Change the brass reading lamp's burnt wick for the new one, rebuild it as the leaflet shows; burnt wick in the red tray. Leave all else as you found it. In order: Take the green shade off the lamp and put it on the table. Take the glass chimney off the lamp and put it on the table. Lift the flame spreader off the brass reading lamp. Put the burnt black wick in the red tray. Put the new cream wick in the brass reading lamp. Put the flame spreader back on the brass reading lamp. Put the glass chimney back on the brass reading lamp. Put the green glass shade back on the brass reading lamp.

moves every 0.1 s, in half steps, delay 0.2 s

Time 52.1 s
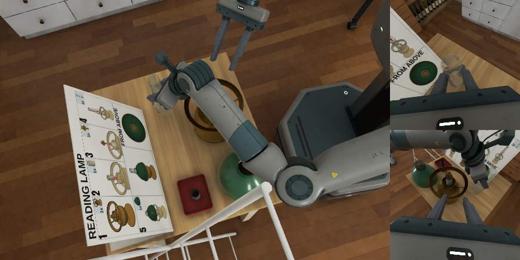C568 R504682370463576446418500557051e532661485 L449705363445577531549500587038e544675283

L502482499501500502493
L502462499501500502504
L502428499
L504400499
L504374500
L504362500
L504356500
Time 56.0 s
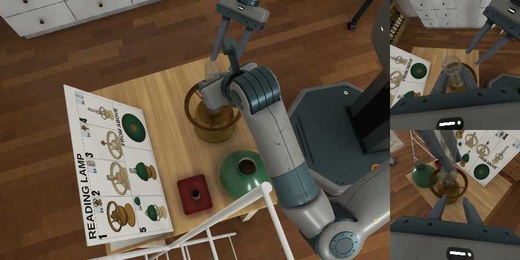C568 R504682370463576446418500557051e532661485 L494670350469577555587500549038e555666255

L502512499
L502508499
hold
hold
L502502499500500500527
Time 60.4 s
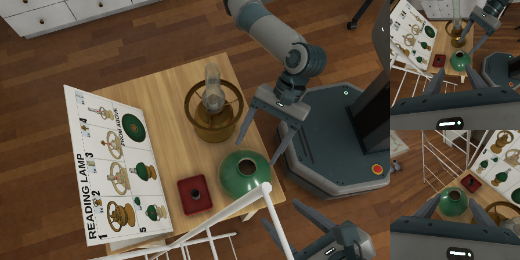C568 R522694306463576446418500557091e520666419 L529663264469577555587500549065e618659210

R474538463
R487534479
R494528490
R497520497
hold
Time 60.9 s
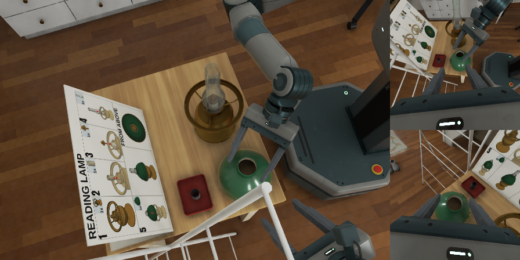C568 R516702297463576446418500557091e522670414 L529663264469577555587500549065e618659210

hold
hold
R501498504500500500460
hold
hold
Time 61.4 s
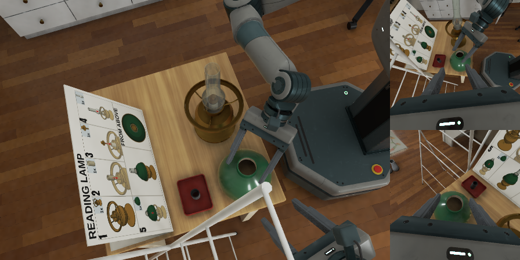C568 R516704297463576446418500557080e522672414 L529663264469577555587500549065e618659210

R503496501
hold
R503496501500500500493
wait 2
R501480502500500500504
R501460502
R501426502
R503398503e487432488
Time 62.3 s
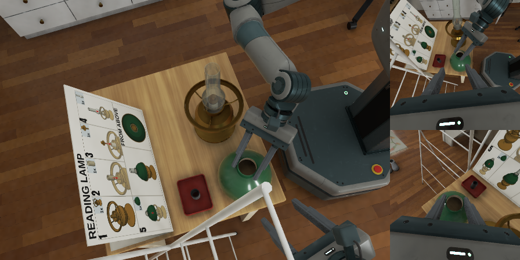C568 R516704297463576446418500557056e522672413 L529663264469577555587500549065e618659210

R503372503
R503358503
R503352501
R501352502
R501352502
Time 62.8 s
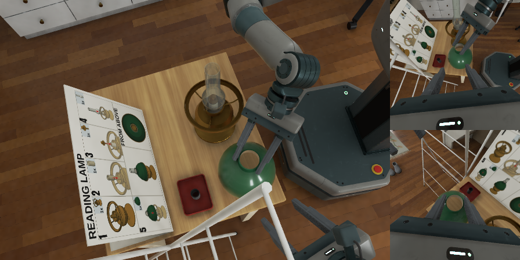C568 R516684297463576447418500557056e520658411 L529663264469577555587500549065e618659210

R501352504
R503352503
R501352504
R500352511498496501500
R495354519498492501500
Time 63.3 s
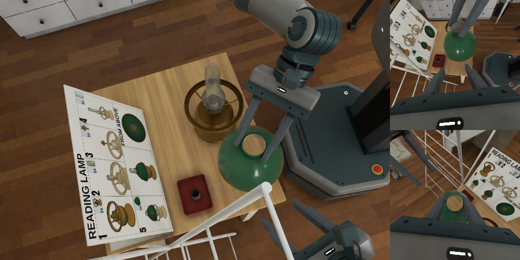C568 R516655297463576447418500557056e520638407 L529663264469577555587500549065e618659210

R487362537498486501500
R477372556499480503500
R467392580498470501500
R459414598498462501500
R453442614498456501500
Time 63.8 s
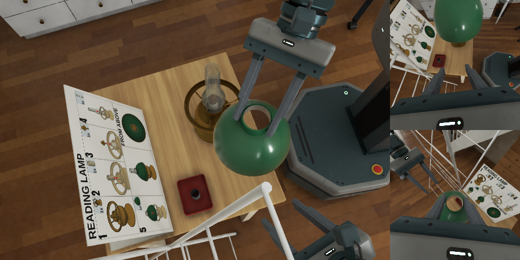C568 R514627301467576444414500551056e522621409 L529663264469577556587500549065e618659210

R449466621498454501500
R449492626498454501500
R452516622498454501500
R456548612500458500500e488578574
R464578594500464500500e491590564
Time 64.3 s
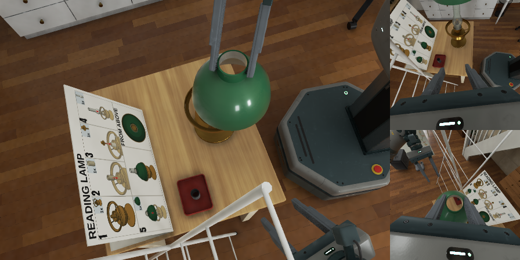C568 R504615323485576436403500523056e519622428 L529663264469577555587500549065e618659210

R475606568500476500500
R487626542500484500500
R496636521
R500640511
R502636506
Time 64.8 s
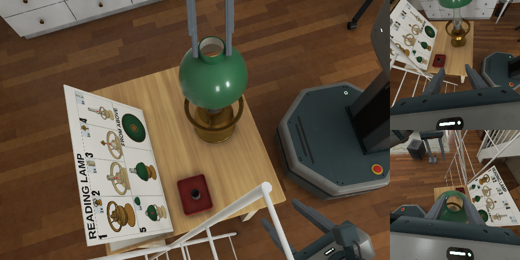C568 R497631341500575434400500500056e517640442 L529663264469577555587500549065e618659210

R503626503500500500500
R503602503
R503576503
R503542503
hold
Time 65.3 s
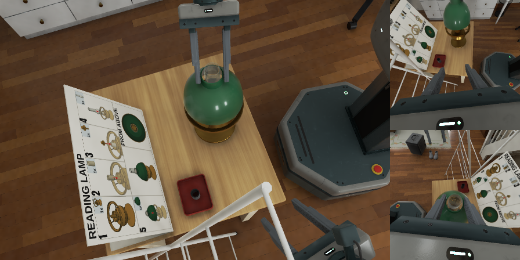C568 R496659341501575434400500499056e519660449 L529663264469577555587500549065e618659210

R501502504
hold
hold
hold
hold
R503500501
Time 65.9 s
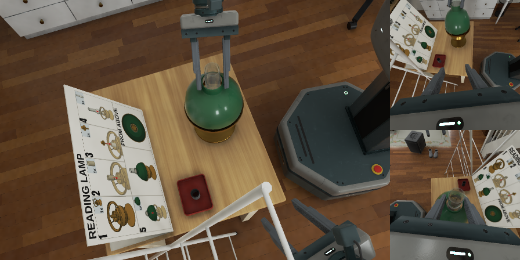C568 R496665342501576435400500499056e520663450 L529663264469577555587500549065e618659210

R503504501
R503508501
R501510504
R501510504
R501510504
R503510503
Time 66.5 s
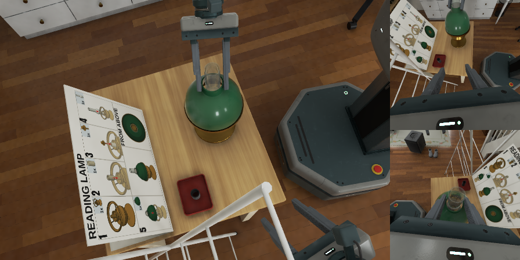C568 R496667342501576435400500499056e520664451 L529663264469577555587500549065e618659210

R503510503
hold
hold
hold
hold
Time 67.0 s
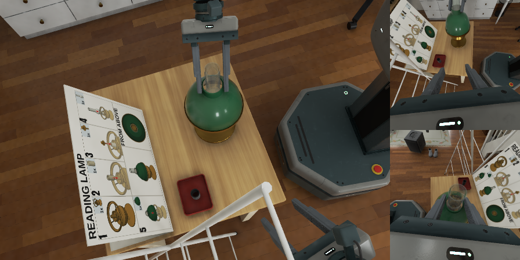C568 R497669342501576434400500499056e521666451 L529663264469577555587500549065e618659210

hold
R501500502500500500526
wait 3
R503490512
R503474529
R502452555
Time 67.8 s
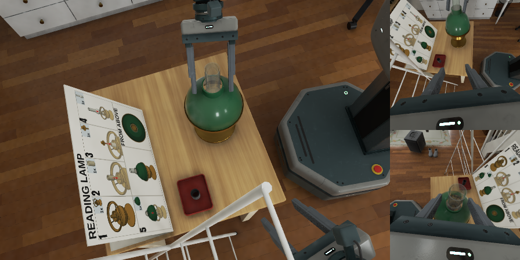C568 R496669342501576435400500499082e521666451 L529663264469577555587500549065e618659210

R500432582
R501424605
R501430620e517468575
R502438629e521478575
R501446631e525478580
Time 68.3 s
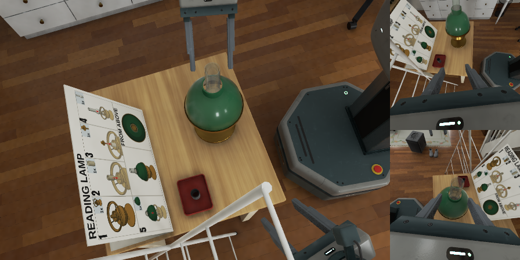C568 R496659355501575434400500499082e521661459 L529663264469577556587500549065e617659210

R501454622e524480572
R501462601
R502474570
R502486538
L503498501
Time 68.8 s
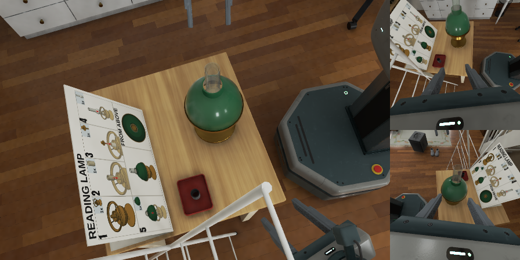C568 R496649379501575434400500499082e526657475 L529663264469577555587500549065e618659210

hold
hold
hold
R503498503
hold
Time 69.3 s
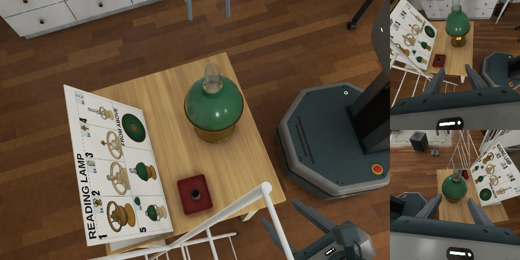C568 R496648382501576435400500499082e527656478 L529663264469577555587500549065e618659210

hold
hold
hold
hold
hold
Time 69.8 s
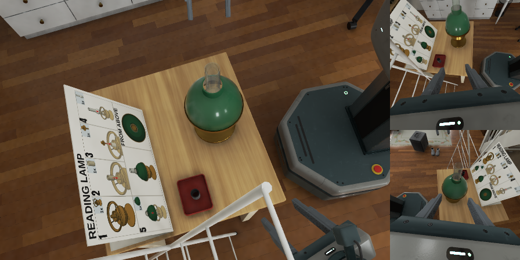C568 R496648382501576435400500499082e527656478 L529663264469577555587500549065e618659210

done
